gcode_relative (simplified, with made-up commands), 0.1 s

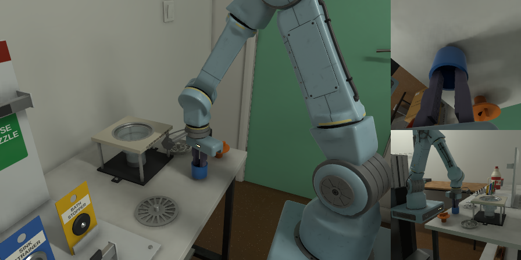R 435 -71 51, -1 1 -100, 94 -34 -1, 17. Camera 133 566 508, 39 -80 -45, -90 -44 0

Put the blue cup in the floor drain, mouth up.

G91 G1 X0.8 Y0.2 Z16.1 A0.0 B0.0 C0.0 S20.1
